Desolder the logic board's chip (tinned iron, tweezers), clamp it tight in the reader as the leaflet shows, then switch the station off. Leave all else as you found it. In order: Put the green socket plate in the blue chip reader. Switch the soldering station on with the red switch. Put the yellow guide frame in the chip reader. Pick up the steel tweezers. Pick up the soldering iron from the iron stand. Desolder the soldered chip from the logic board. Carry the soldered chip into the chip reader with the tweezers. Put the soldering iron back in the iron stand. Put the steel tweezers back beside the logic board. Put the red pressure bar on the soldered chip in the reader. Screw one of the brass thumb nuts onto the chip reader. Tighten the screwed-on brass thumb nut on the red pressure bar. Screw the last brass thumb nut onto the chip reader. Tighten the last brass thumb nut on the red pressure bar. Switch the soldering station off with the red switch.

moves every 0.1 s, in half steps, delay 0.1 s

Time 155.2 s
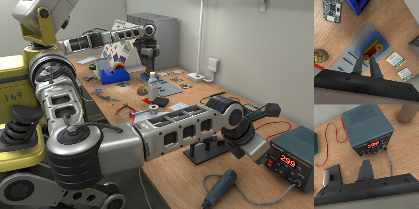C527 R565601365560577521533500406000e466560323 L490602549500600500552500585019e419559551

hold
hold
L500500500500500500493
L500500500500500500504
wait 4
L500500500500546500500
L500500500500594500500
L500500500500612500500e499492501
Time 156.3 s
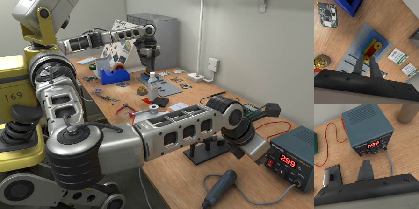C527 R565601365560577521533500406000e466560323 L490602549500600500570500571019e419559551

L500500500500612500500
L500500500500612500500
L500500500500612500500
L500500500500612500500
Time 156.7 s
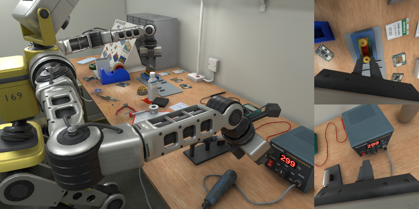C527 R565601365560577521533500406000e466560323 L490602549500600500600500495019e419558551

L499500501500612500500e500492503
L499500501500612500500
L499500501500612500500
L499500501500612500500
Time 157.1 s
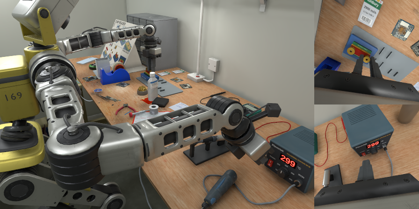C527 R565601365560577521533500406000e466560323 L490602549500600500564500423019e419558551

L499500501501612499500
L499500501501612499500e497494503
L499500501501612501500
L499500501501612501500
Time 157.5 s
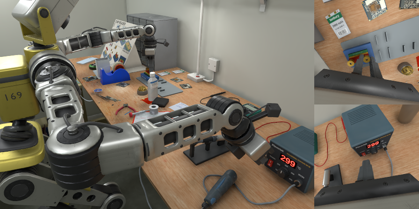C527 R565600365560577521533500406000e466559323 L490602549501600500485500401019e418558551

L499500501500612500500
L500500503500612500500
Re500502500 L500500503501612499500e500492500
L500500503501612499500
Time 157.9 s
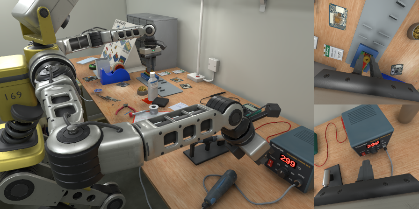C527 R565601365560577521533500406000e466559323 L490602549500600499417500445019e418558551

L500500503501612499500
L500500500503612500500
L500500500501614501500
Re500502500 L500500500500614500500e500494500
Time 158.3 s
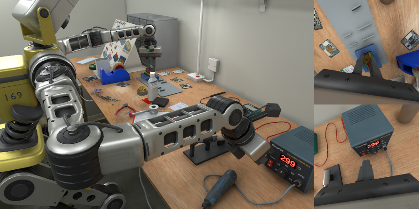C527 R565601365560577521533500406000e466559323 L490602549500600500403500525019e418557551

L500500500500612500500
L500500500500612500500
L500500500500604500500
L500500500500566500500
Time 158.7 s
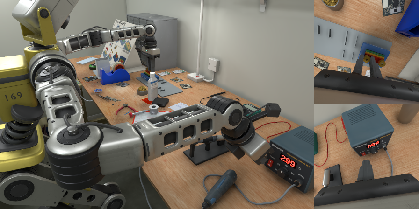C527 R565601365560577521533500406000e466560323 L490602549500600500453500588019e418557551

L500500500500524500510
hold
hold
hold
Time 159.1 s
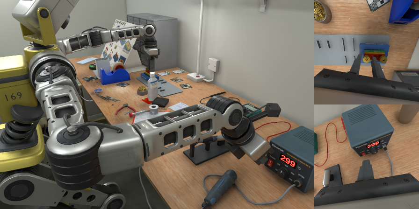C527 R565601365560577521533500406000e466560323 L490602549500600500471500596029e418557551

L500500500500492500500
L500500500500454500500e497494500
L500500500500412500500
L500498500500392500500
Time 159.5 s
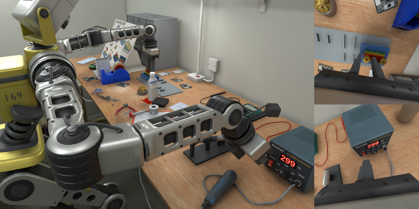C527 R565601365560577521533500406000e466560323 L490602549500600500450500586029e418557551

L500500500500388500500
L500500500500388500500e497498500
L500502500500388500500
L500500500500388500500
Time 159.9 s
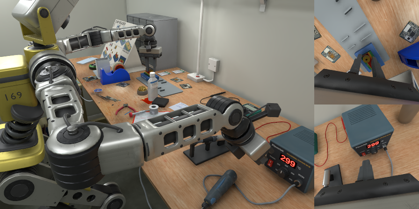C527 R565600365560577521533500406000e466559323 L490602549500600500402500521029e418557551

L500500500500388500500
L500500500500388500500e501500501
L500500500500388500500
L500500500500388500500
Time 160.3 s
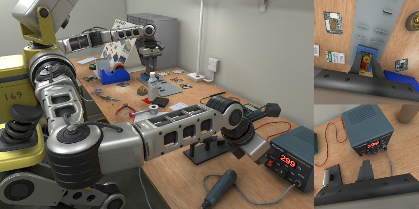C527 R565601365560577521533500406000e466559323 L490602549500600500419500442029e418557551

L500500500500388500500e501500501
L500500500500388500500
L500500500500388500500
L500500500499388499500e501500501
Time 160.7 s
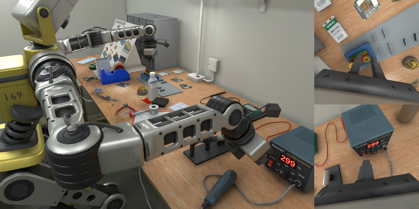C527 R565601365560577521533500406000e466559323 L490602549500600500489501401029e418557551

L500500500499388499500
L500500500500388500500
L500500500499388501500
L500500500499386501500e500498500
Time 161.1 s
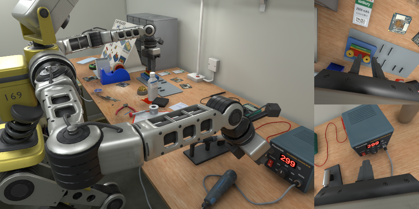C527 R565601365560577521533500406000e466559323 L490602549500600500566500425029e418558551

L500500500500386500500
L500500500500388500500
L500500500500388500500
L500500500500388500500e500502500
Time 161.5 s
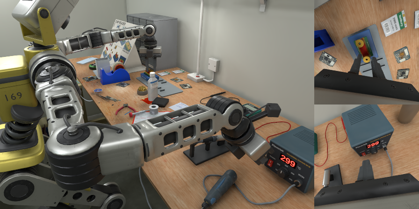C527 R565600365560577521533500406000e466560323 L490602549500600500600500500029e419558551

L500500500500388500500
L500500500500388500500
L500500500500396500500e496498502
L500500500500434500500
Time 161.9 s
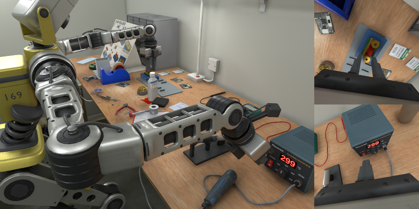C527 R565601365560577521533500406000e466559323 L490602549500600500568500574029e419559551

hold
L500500500500496500500
hold
L500500500500500500484
hold
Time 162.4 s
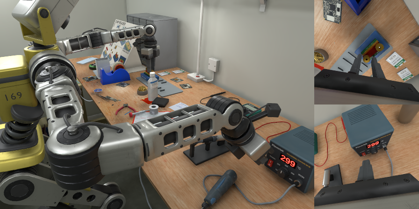C527 R565601365560577521533500406000e466559323 L490602549500600500552500586029e419559551

hold
hold
hold
L500500500500500500493
L500500500500500500504
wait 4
L500500500501548499500
L500500500501594499500
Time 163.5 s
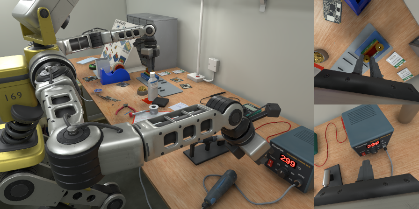C527 R565601365560577521533500406000e466559323 L490602549500600500552500586019e419559551

L500500500500610500500
L500500500500612500500
L500500500500612500500e499492501
L500500500500612500500
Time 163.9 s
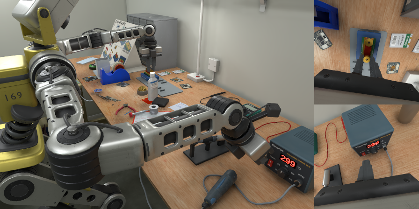C527 R565601365560577521533500406000e466559323 L490602549500600500596500527019e419559551

L500500500500612500500
L500500500500612500500
L500500500500612500500
L500500500500614500500e499494501
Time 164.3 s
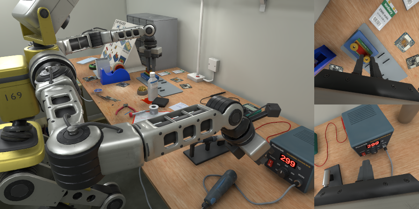C527 R565601365560577521533500406000e466559323 L490602549500600500584499447019e418558551

L500500500500614500500
L500500500500612500500
L500500500501612499500
L500500500501612499500e499496501
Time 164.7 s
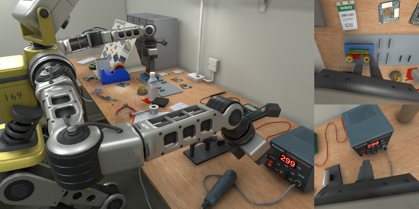C527 R565601365560577521533500406000e466560323 L490602549500600499516499401019e419558551

L500500500501612501500
L500500500501612501500
L500500500500612500500
L500500500500612500500e497496503
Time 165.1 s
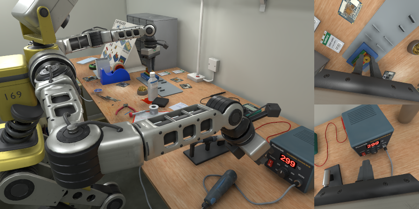C527 R565601365560577521533500406000e466559323 L490602549500600500438500422019e419557551

L500500500500612500500
L500500500500612500500
L500500500500612500500
Re501500499 L500500500500612500500e499494501
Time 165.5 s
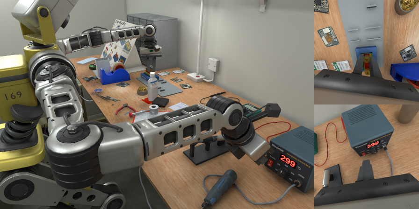C527 R565601365560577521533500406000e466559323 L490602549500600500400500494019e419557551

L500500500500614500500
L500500500500614500500
L500500500500612500500
L500500500500604500500
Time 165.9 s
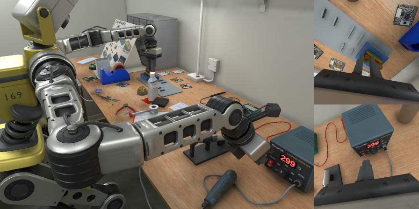C527 R565601365560577521533500406000e466559323 L490602549500600500429500570019e418557551

L500500500500566500500
L500500500500524500510
hold
hold
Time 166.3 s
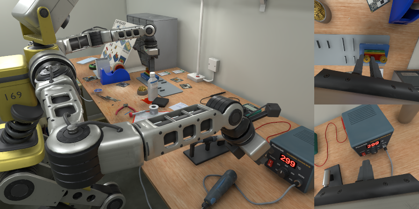C527 R565601365560577521533500406000e466559323 L490602549500600500471500596020e419557551

hold
L500500500500492500500
Re500502500 L500500500500454500500e499494501
L500500500500412500500
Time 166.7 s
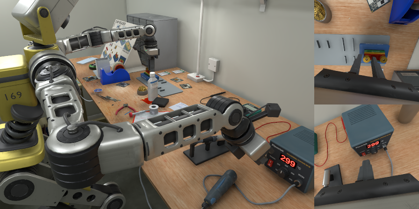C527 R565601365560577521533500406000e466559323 L490602549500600500469500595029e419557551

L500500500499392499500
L500500500499388499500
Re500502500 L500500500500388500500e500496500
L500500500501388501500
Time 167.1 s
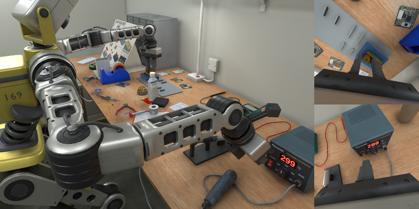C527 R565601365560577521533500406000e466559323 L490602549501600500414501550029e418557551

L500500500500388500500
L500500500500388500500
L500500500500388500500e500500500
L500500500500388500500
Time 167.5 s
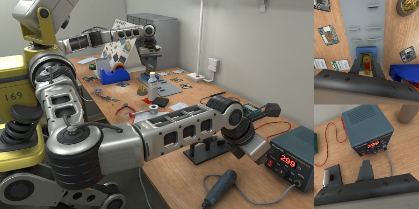C527 R565601365560577521533500406000e466559323 L490602549500600500405500470029e418557551

L500500500500386500500
L500502500500386500500e501500501
L500500500500388500500
L499498501499388499500
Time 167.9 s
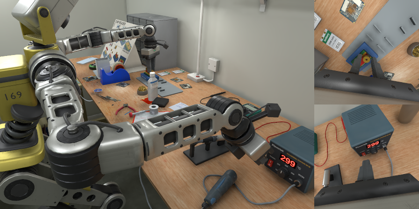C527 R565601365560577521533500406000e466559323 L490603549500600500459500409029e418557551

L500500500499388499500
L500502500499388501500e500500500
L501500499499388501500
L500498500500388500500
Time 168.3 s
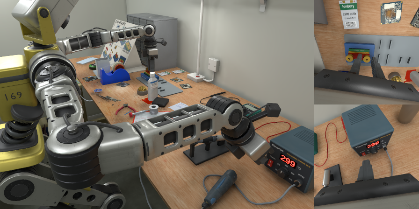C527 R565601365560577521533500406000e466559323 L490603549500600500540500409029e418558551

L500500500500388500500
L500502500500388500500e499498501
L500500500500388500500
L500498500500388500500
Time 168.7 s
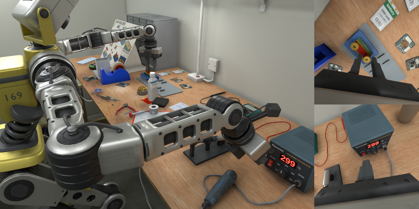C527 R565601365560577521533500406000e466560323 L490603549500600500595500469029e419558551

L500500500500388500500
L500502500500388500500e499498501
L500500500500388500500
L500498500500396500500
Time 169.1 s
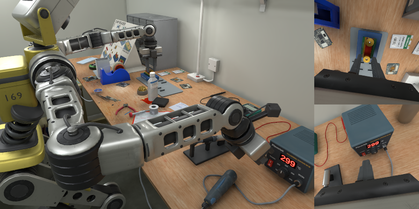C527 R565601365560577521533500406000e466560323 L490603549500600500587500549029e419559551

L500500500500434500500
L500500500500476500500
L500500500
hold
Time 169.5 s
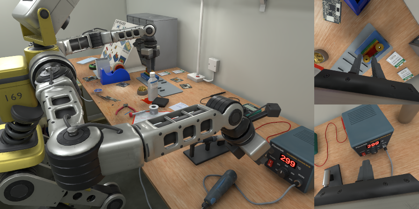C527 R565600365560577521533500406000e466560323 L490602549500600500552500585029e419559551

L500500500500500500484
hold
hold
hold
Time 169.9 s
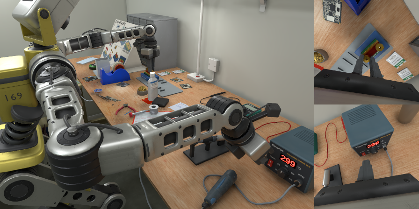C527 R565601365560577521533500406000e466560323 L490602549500600500552500585019e419559551

hold
L500500500500500500493
L500500500500500500504
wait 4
L500502500500520500490
L500506500500558500500
L500508500500584500500
L500510500500592500500
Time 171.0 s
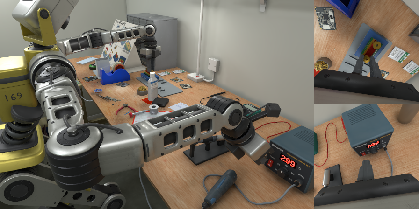C527 R565600365560577521533500406000e466560323 L490602549500600500573500568019e419559551

L500510500500594500500
L500510500500596500500
L500510500500596500500
L500510500500594500500
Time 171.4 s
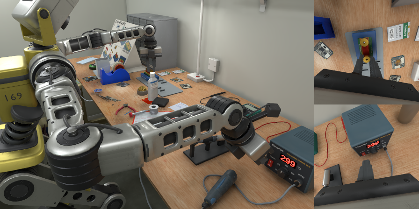C527 R565601365560577521533500406000e466560323 L490602549501600500600499505019e419559551

L500510500500594500500
L500510500500594500500
L500508500501594501500
L500508500501594501500
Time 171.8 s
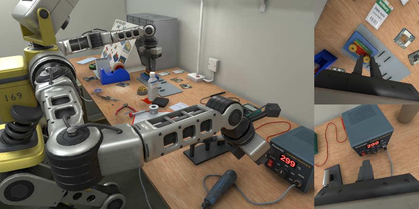C527 R565601365560577521533500406000e466560323 L490602549501600500580499440019e419560551

L500510500500594500500
L500510500500594500500
L500510500501594501500
L500508500500594503500
